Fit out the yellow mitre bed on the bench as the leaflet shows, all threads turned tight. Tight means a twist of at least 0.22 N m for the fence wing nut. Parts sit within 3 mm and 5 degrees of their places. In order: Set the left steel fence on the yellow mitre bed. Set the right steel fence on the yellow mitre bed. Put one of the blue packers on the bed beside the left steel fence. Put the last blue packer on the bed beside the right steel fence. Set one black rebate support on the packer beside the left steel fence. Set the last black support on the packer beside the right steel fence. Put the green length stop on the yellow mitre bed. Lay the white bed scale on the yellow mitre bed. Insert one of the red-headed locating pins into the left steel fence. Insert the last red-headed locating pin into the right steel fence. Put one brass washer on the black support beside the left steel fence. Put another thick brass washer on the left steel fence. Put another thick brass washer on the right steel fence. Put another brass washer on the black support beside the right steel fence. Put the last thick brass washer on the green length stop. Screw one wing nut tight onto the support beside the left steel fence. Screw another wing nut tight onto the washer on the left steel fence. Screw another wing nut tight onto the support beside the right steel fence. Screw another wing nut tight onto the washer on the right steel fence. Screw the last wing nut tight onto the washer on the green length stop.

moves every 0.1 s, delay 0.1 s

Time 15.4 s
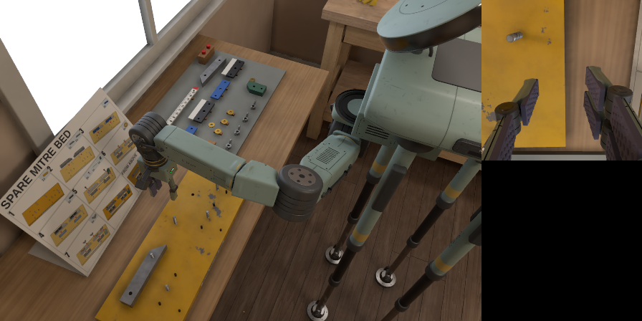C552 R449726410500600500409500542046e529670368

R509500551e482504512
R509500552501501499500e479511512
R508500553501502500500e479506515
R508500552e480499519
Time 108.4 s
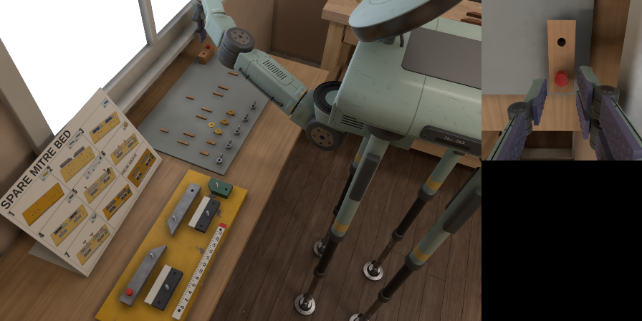C552 R470726586500600500409500542030e498677501

R500517500
R500514500
R500507500
hold
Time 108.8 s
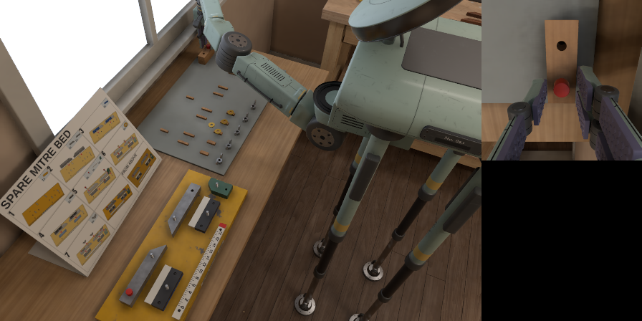C552 R470733586500600500409500542030e496679500

hold
R500500500500500500470
hold
hold
hold
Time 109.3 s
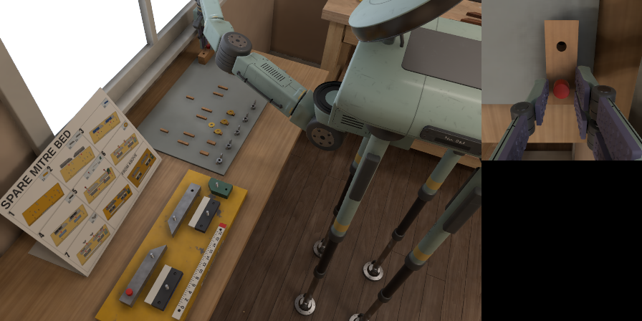C552 R470733586500600500409500542023e496679499

hold
hold
hold
hold
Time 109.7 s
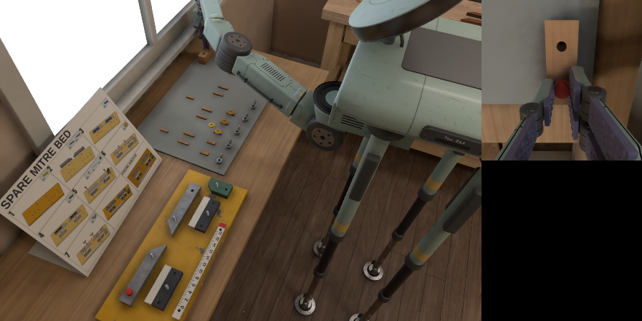C552 R470733586500600500409500542014e496679499

R500489500
R500477500
R500464498
R500457492
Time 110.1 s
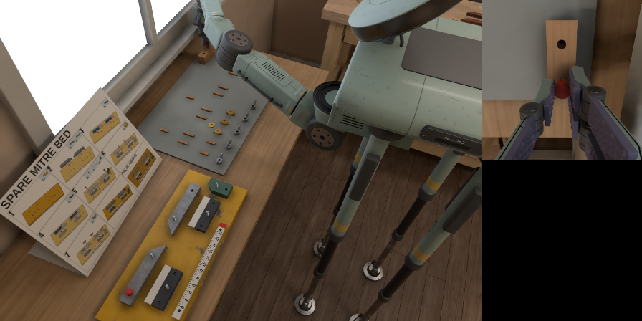C552 R470728586500600500409500542013e497678500

R499464476
R499477460
R498487449
R499495445
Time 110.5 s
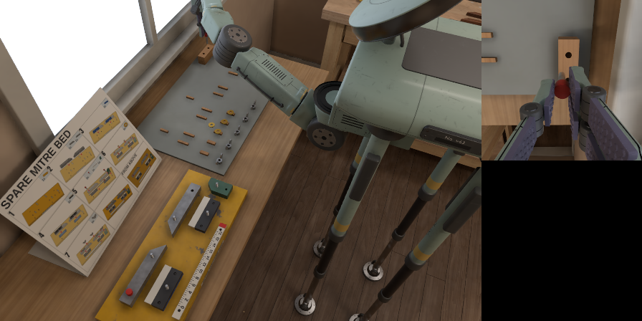C552 R470713576499600500409499542013e493668490

R499500445
R499501445
R499500446
R499500446
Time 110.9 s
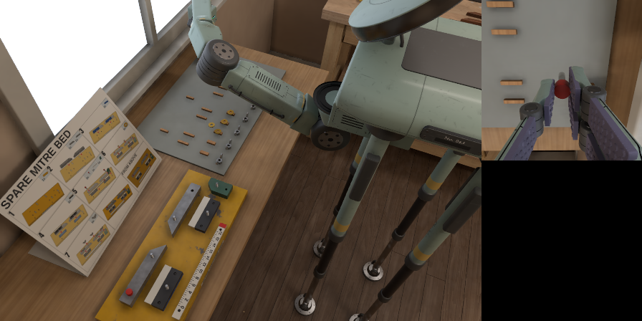C552 R469712552499600500409499542013e485663464

R499501446e497499447
R498501445
R498501445
R499500446
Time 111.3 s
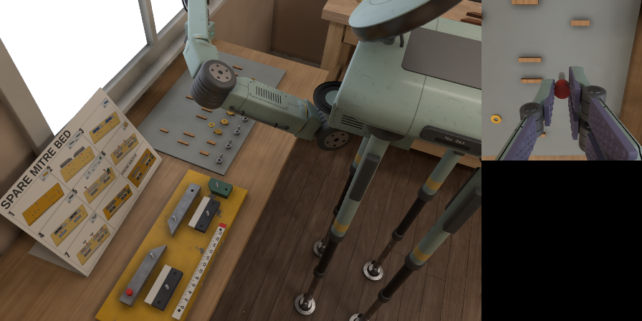C552 R468712529499600500409499542013e484661440

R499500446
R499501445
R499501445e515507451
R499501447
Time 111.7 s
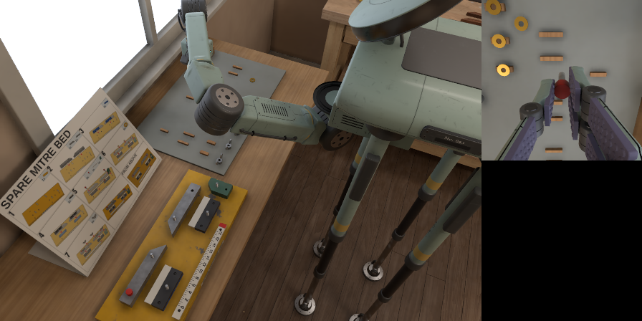C552 R468712505499600500409499542013e489661417

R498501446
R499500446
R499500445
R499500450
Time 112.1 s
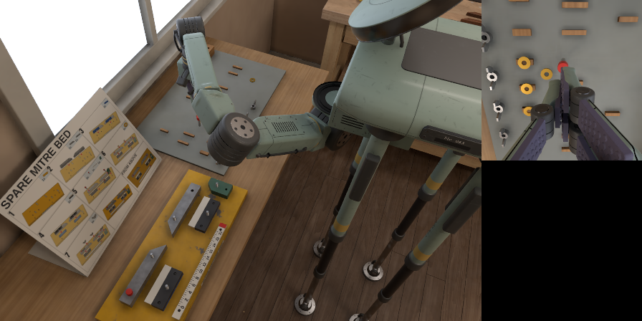C552 R467712481499600500409499542000e498664397

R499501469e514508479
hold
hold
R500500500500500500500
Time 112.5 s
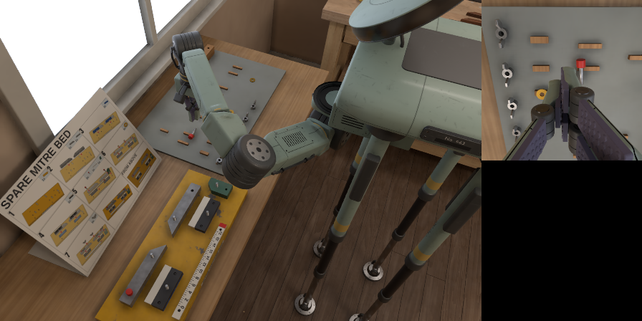C552 R467712468500600500409500543000e505667387

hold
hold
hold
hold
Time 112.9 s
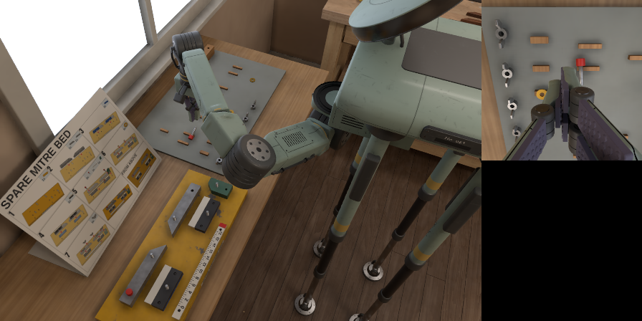C552 R467712467500600500409499543000e505667387

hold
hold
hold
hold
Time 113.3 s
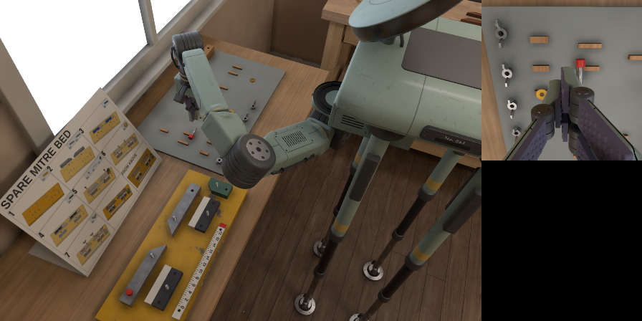C552 R467712467500600500409500543000e505667387

hold
hold
R496507502502499499528
R492515504505499498500
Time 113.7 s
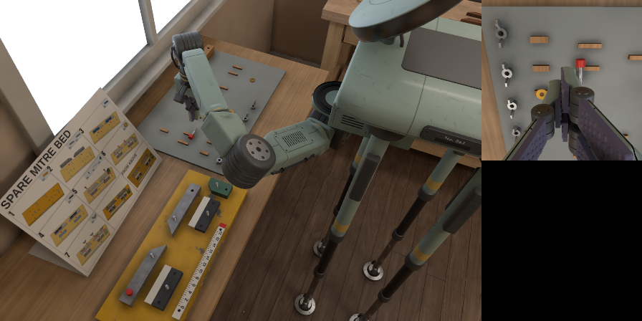C552 R467712468500600501409499542000e505667387

R489524507508498496500
R487529508511497495500
R488532507511496495500
R491531505509497496500
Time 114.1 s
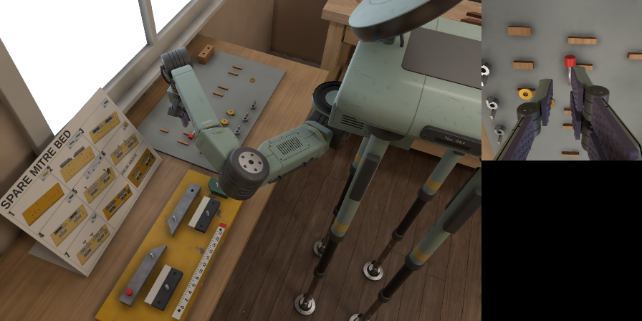C552 R462723471506599514408500539022e502676385

R496525503506499498500
R499518501
R500508500
R500502500
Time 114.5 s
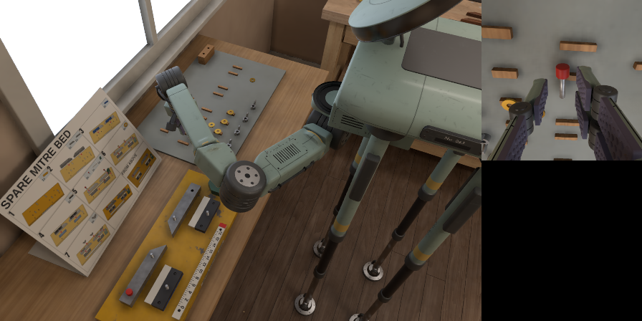C552 R460733472509597521407500537028e502685383

hold
hold
R500507500
R499513500
R499514500
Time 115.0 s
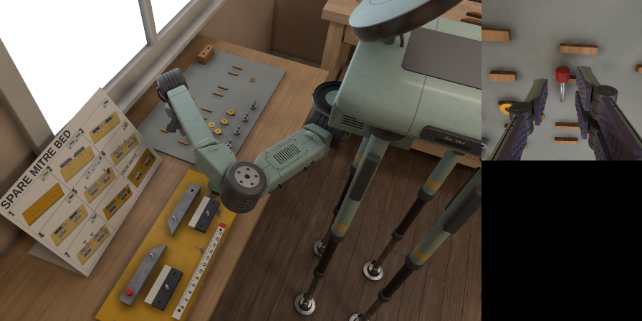C552 R460735472509597521407500537028e502686382

R500510501
R501508500e499507500
R500508500
R500505500
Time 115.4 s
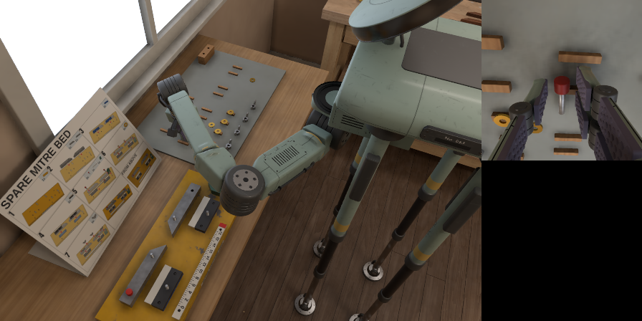C552 R460740472509597521407500537028e501689382

hold
hold
hold
R500500500499501500481
hold
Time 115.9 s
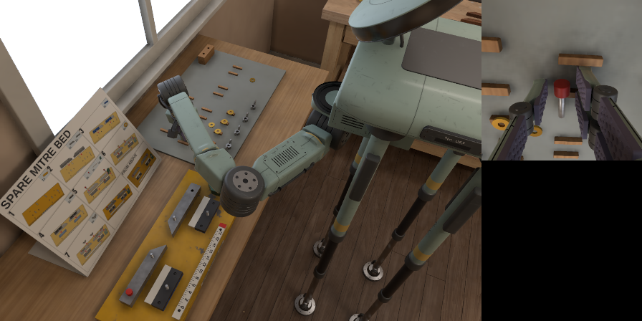C552 R460741472509597521407500537028e501690382

R500500500500500500500
hold
hold
hold
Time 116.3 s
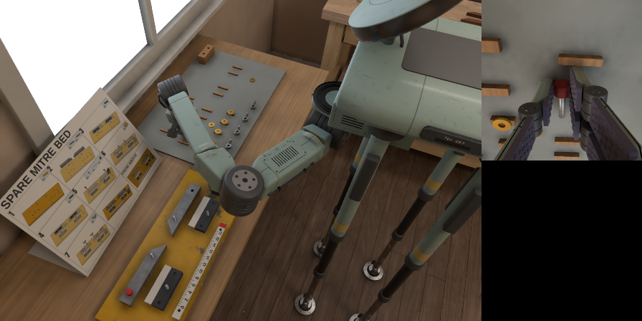C552 R460741472509598520407500538015e501690382

hold
hold
R500490500
R500477500
R500464502500500501500
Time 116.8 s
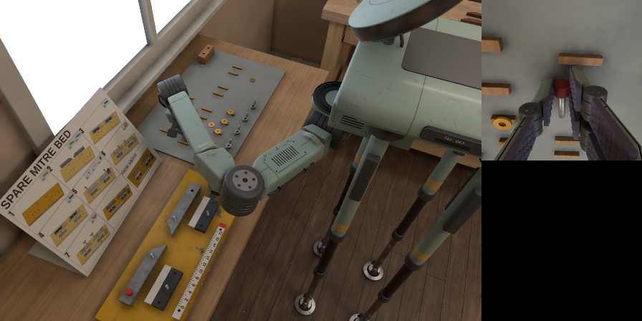C552 R460739472509597521407500538015e501689382

R501456506500502502500
R505459518499506506500
R509466533499511510500
R512477543498513512500e485482524
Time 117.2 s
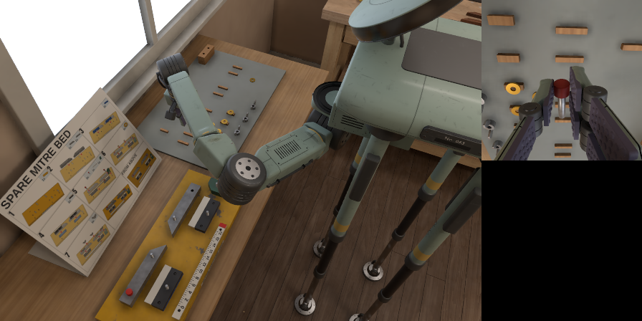C552 R461722475505598520409496541015e501679385

R511487545498513513500
R511491545498514513500
R511491543498514513500
R511491540497514513500e486488532
